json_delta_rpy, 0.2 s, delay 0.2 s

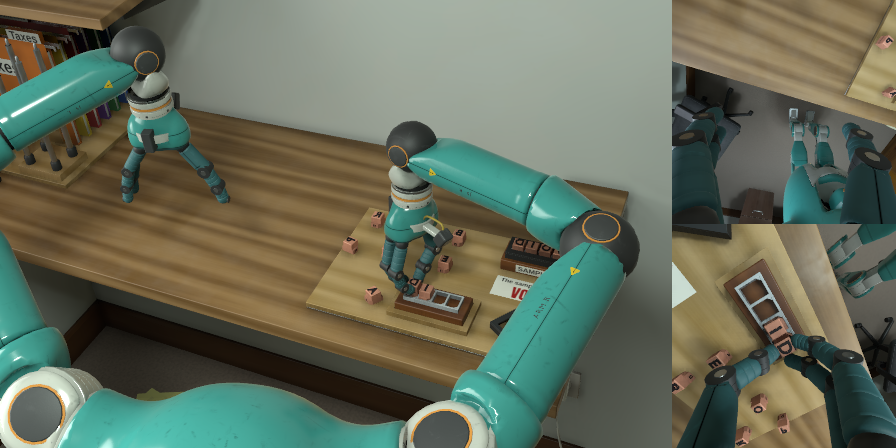R 505 -128 946, -10 2 -100, -76 65 9, 7, tips 0 -13 145, 12 15 147, -12 7 145. L 489 224 1106, 0 0 -100, 0 -100 0, 126, tips 0 75 145, 12 -74 147, -12 -74 147. Camera -449 -288 1867, 74 21 -64, 20 -98 -9

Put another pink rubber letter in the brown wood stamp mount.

{"right": {"position": {"x": 0.1, "y": 0.0, "z": 0.0}, "grip": 0.00, "thumb": {"thumb_x": 0.0, "thumb_y": -1.8, "thumb_z": 0.4}, "index": {"index_x": 0.0, "index_y": 1.5, "index_z": 0.7}, "middle": {"middle_x": 0.0, "middle_y": 1.8, "middle_z": -0.3}}, "left": {"position": {"x": 0.1, "y": 0.0, "z": 0.0}}}
